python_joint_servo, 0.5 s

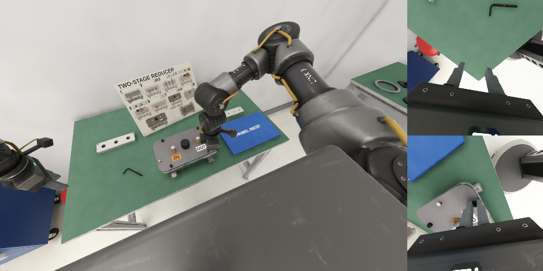R joints 95 24 -116 127 -68 -10 115, 391 -173 110, 0 0 -100, -97 24 0, 11. L joints 114 56 -123 122 -72 5 95, 430 380 192, 0 -1 -100, -85 -53 0, 48. Torso joints 800. Base. Camera 116 -27 665, 53 -22 -82, -38 -92 0
right.servo_j([1.662, 0.410, -2.016, 2.220, -1.191, -0.176, 2.002])
right.gripper.move(0.011)
left.servo_j([1.988, 0.976, -2.141, 2.126, -1.261, 0.086, 1.655])
left.gripper.move(0.048)
torso.move(0.800)
base.move(0.000, 0.000, 0.000)

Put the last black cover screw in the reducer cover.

right.servo_j([1.643, 0.414, -1.991, 2.216, -1.218, -0.177, 2.876])
right.gripper.move(0.026)
